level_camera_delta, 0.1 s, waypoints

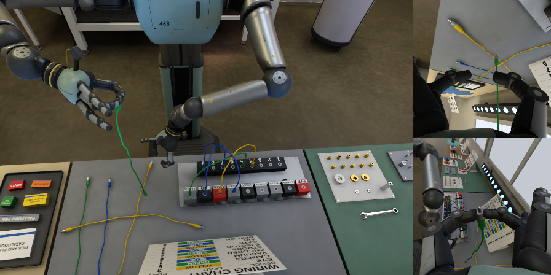R -186 476 422, 93 26 -25, -15 -33 -93, 6, tips 0 -16 128, 23 86 142, 0 8 130, -23 78 145. L -148 902 499, -40 86 -30, 59 0 -81, 32, tips 0 26 129, 23 -102 129, 0 -24 131, -23 -103 129. Base. Camera 1049, 4 83 56, 100 -5 0

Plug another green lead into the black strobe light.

R501506510500500500494t500515491i500501500m500475479r500500500 L500500499500499500501t500500500i500499500m500500500r500500500 B501500500
